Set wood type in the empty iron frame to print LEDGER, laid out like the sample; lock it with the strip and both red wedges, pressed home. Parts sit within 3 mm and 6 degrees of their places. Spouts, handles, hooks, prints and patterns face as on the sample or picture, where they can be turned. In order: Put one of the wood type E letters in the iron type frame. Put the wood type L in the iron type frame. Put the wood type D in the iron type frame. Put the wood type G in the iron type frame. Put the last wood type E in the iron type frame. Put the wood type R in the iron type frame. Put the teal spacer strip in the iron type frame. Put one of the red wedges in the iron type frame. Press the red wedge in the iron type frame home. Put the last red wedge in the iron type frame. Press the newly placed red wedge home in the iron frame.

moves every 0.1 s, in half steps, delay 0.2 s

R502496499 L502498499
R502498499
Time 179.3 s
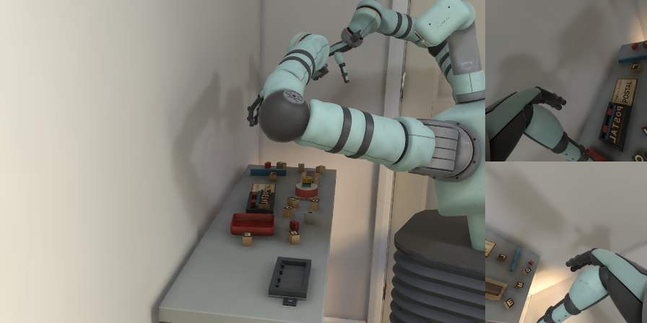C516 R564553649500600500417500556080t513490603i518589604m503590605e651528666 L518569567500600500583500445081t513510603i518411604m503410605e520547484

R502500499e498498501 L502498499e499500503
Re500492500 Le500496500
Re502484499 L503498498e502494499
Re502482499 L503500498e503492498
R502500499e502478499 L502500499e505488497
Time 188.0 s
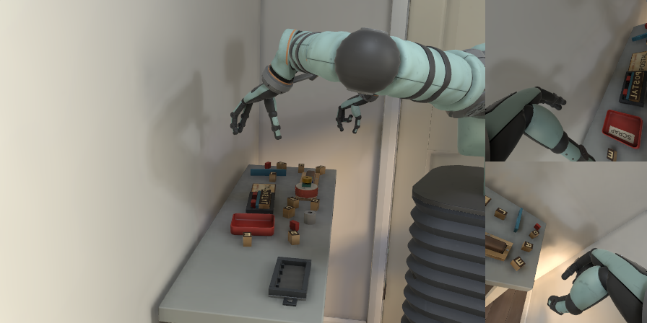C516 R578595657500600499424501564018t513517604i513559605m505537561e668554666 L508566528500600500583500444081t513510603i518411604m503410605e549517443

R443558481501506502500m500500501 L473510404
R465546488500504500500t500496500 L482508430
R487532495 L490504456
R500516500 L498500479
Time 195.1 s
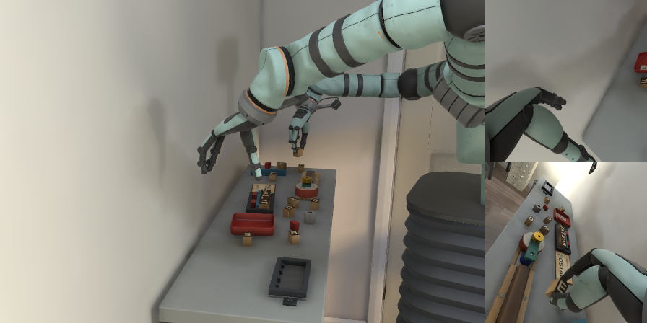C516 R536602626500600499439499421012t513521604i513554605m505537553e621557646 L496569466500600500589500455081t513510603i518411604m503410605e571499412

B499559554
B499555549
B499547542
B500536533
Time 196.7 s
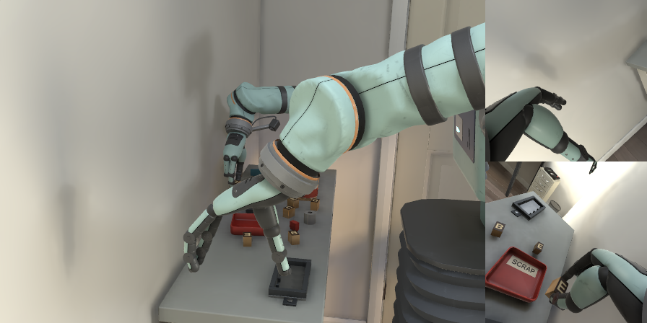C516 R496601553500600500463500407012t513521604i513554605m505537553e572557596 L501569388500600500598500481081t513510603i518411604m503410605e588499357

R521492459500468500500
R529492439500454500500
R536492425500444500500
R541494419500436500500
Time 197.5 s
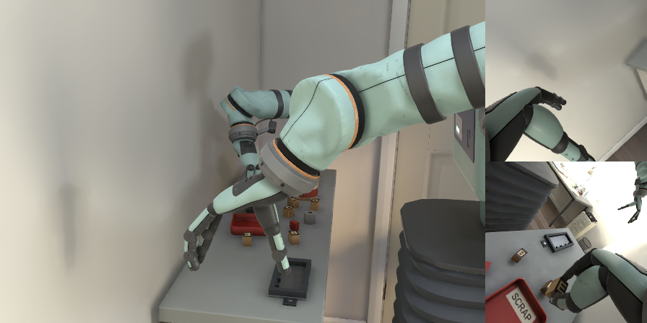C516 R507601531500600500522500402012t513521604i513554605m505537553e563558587 L501569388500600500598500481081t513510603i518411604m503410605e588499357

R542510416499434498500
R542512416500434500500
R542516416500434500500
R541518419500436500500
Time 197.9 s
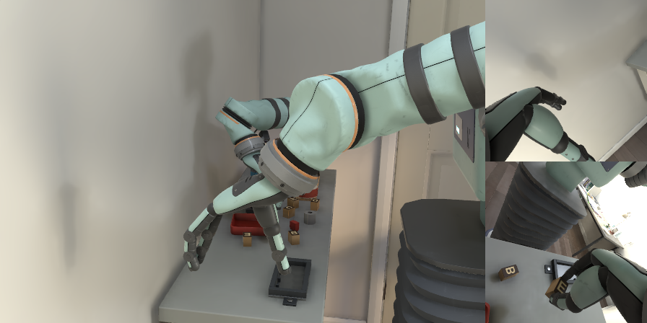C516 R516603513500600500567500426012t513521604i513554605m505537553e555559574 L501569388500600500598500481081t513510603i518411604m503410605e588499357

R539522425500440500500
R534524436500450500500
R523526460498468501500
R510522483498486501500
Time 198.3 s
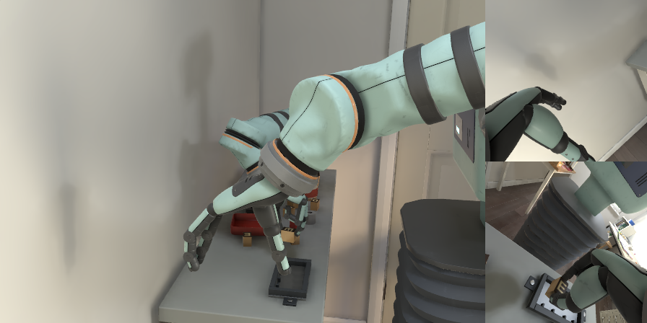C516 R525607495500600500594500466012t513521604i513554605m505537553e548560555 L501569388500600500598500481081t513510603i518411604m503410605e588499357

R505512497
hold
hold
hold
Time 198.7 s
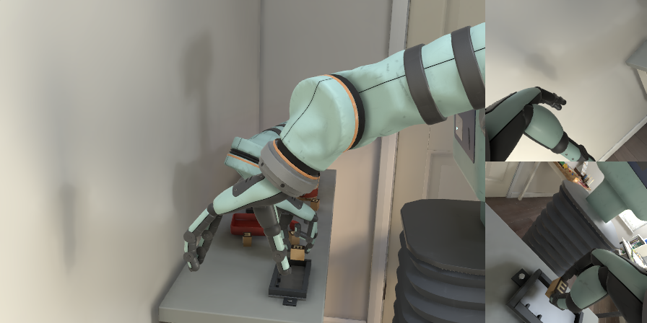C516 R528612489500600500598500481012t513521604i513554605m505537553e548562548 L501569388500600500598500481081t513510603i518411604m503410605e588499357

R503506501501500502500
R503514501
R503514501
R502512503501500502500
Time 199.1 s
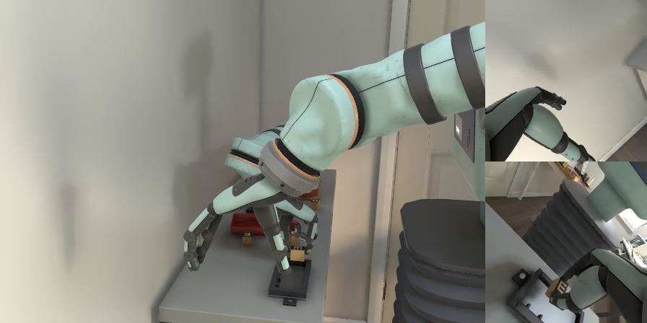C516 R528613489500600500598500481012t513521604i513554605m505537553e548563547 L501569388500600500598500481081t513510603i518411604m503410605e588499357

R502510503
R503508501
R503510501t502516496m500501499
R504512502
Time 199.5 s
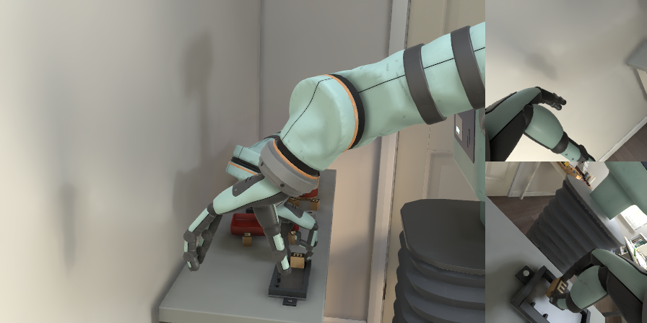C516 R528617489499600501598501481012t513521604i513554605m505537553e549565546 L501569388500600500598500481081t513510603i518411604m503410605e588499357

R504510502
R503506501
R503502501
hold
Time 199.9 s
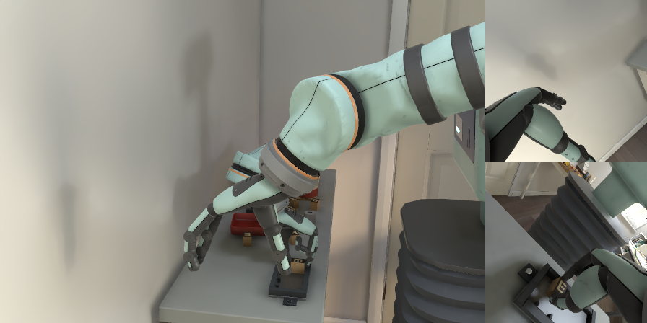C516 R529620489499600501598501481012t513521605i513554605m505538552e550567546 L501569388500600500598500481081t513510603i518411604m503410605e588499357

hold
Rt501508498i501493498
Rt499500500i500500501
Rt500499500i500501500
Rt500499500i500502500
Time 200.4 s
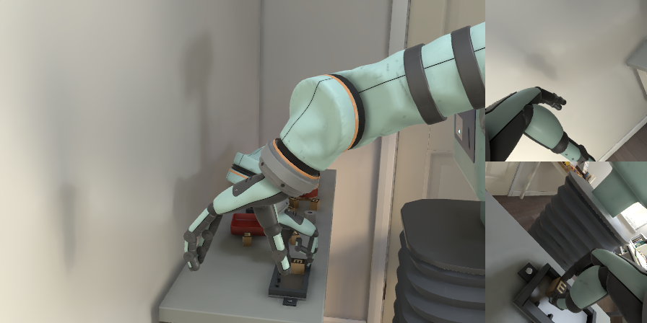C516 R529620489499600501598501481014t513519605i513553605m505538552e550567546 L501569388500600500598500481081t513510603i518411604m503410605e587499357

Rt500499500i500503500
Rt500499500i500504500
R503498501t500493499i500513500m500499504
R504494502t500487499i500521500m500498506
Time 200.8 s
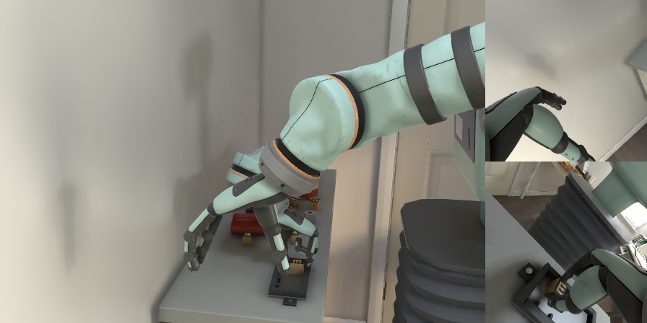C516 R529620489499600501598501481017t513517605i513554605m505538552e550567546 L501569388500600500598500481081t513510603i518411604m503410605e587499357

R504482502t500490500i500523499m500499507
R502468503500502500500t500496500i500510499m500500505
R503460515500512500500i499500500m500501504
R503462532500528500500i500496501
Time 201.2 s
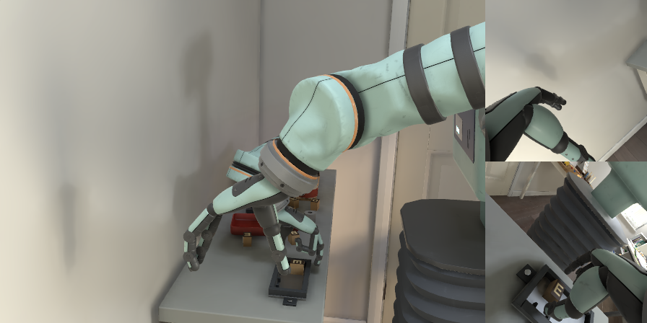C516 R529617489499600501598501481038t513506604i513576604m505536560e549565547 L501569388500600500598500481081t513510603i518411604m503410605e588499357

R502470552498546501500i500496501m500500502
R500478568497560499500
R500484575499568498500i500499500
R501486577500570500500
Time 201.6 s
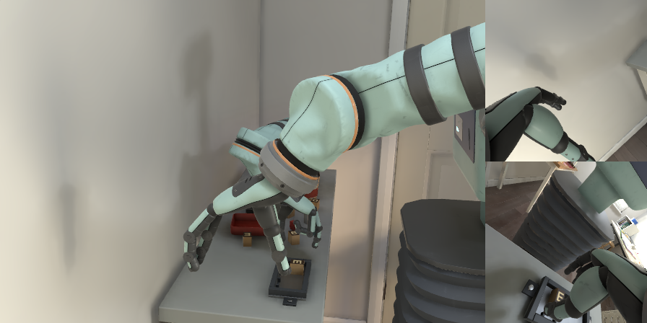C516 R528610499499600500587501450035t513507604i513572605m505537562e553564564 L501569388500600500598500481081t513510603i518411604m503410605e588499357

R501488577500568500500
R500488575499568498500
R500490575499570498500
R501490577498570501500e577504571
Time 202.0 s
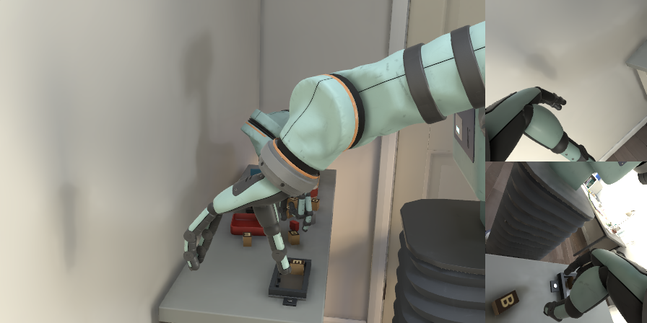C516 R528608514499600501555501416034t513507604i513572605m505536562e562565580 L501569388500600500598500481081t513510603i518411604m503410605e588499357

R502490578498570501500e579500562
R501492577500568500500
R501492577500568500500
R500492575500570500500
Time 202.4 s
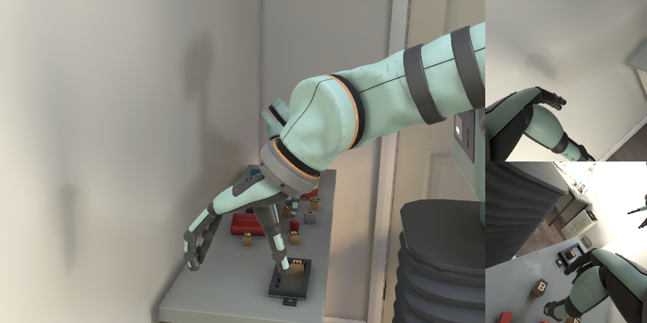C516 R527606532499600500497500400034t513507604i513572605m505536562e582564600 L501569388500600500598500481081t513510603i518411604m503410605e588499357

R500494575500570500500
R501494577498568501500
R503494575498568501500
R502496574500570500500
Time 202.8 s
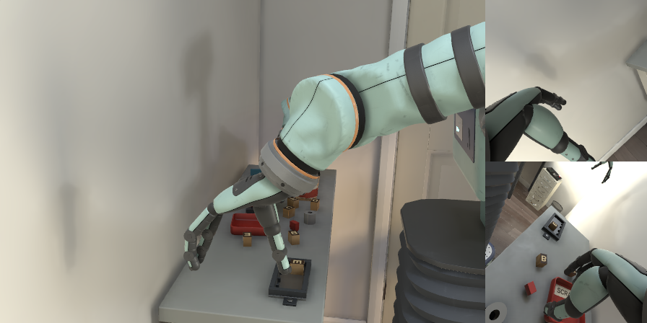C516 R526605549499600500447500415034t513507604i513572605m505536562e598559609 L501569388500600500598500481081t513510603i518411604m503410605e587499357

R500496575500570500500e548480513
R500496575500570500500
R500498575500570500500
R500500575500570500500
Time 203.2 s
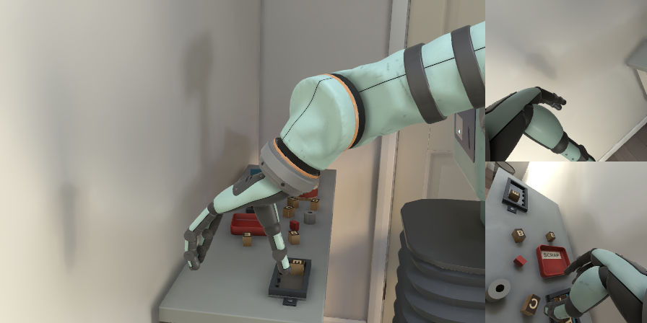C516 R526604566500600500411500454034t513507604i513572605m505536562e609553613 L501569388500600500598500481081t513510603i518411604m503410605e587499357

R500500575500570500500
R500500575502570499500
R500500575502570499500
R501502577503572501500
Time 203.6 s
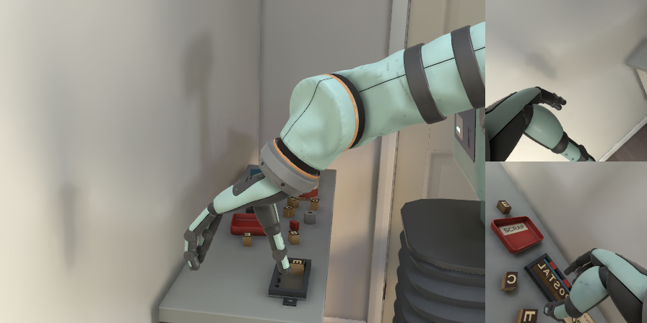C516 R525605582500600499400500506034t513507604i513572605m505536562e614551614 L501569388500600500598500481081t513510603i518411604m503410605e587499357

R501504577503572501500
R500504575500570500500
R500504575500570500500
R502504574502572499500
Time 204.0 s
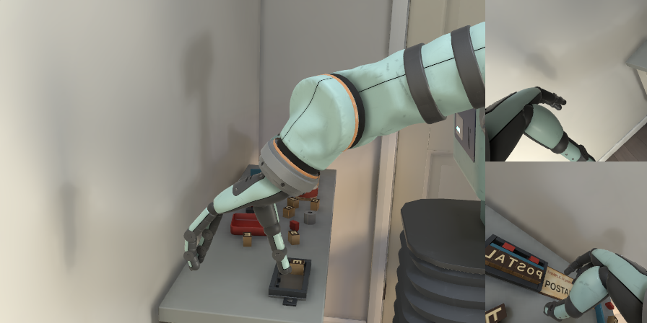C516 R524606597499600500414500551034t513507604i513572605m505536562e614552614 L501569388500600500598500481081t513510603i518411604m503410605e587499357

R502506574501572497500
R500508575501570497500
R500508575502570499500
R501508572502570499500
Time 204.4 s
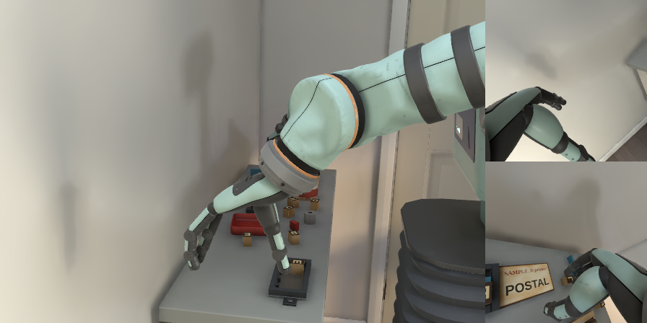C516 R524607616499600499458500591034t513507604i513572605m505536562e607557612 L501569388500600500598500481081t513510603i518411604m503410605e587499357

R502512567502566499500
R501516558501556497500
R500520539499538498500
R501522519500522500500
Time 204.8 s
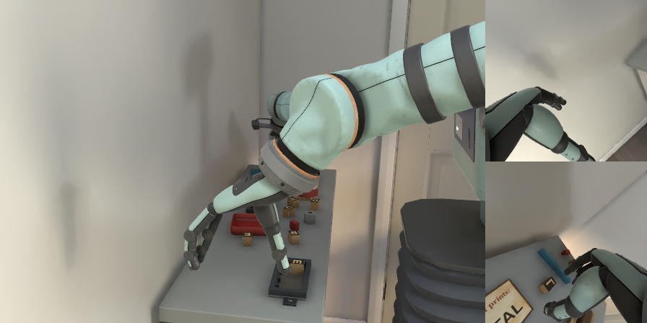C516 R523610631499600500505500600034t513507604i513572605m505537562e597561608 L501569389500600500598500481081t513510603i518411604m503410605e587499357

R502514506
R503502501502502499500
hold
hold
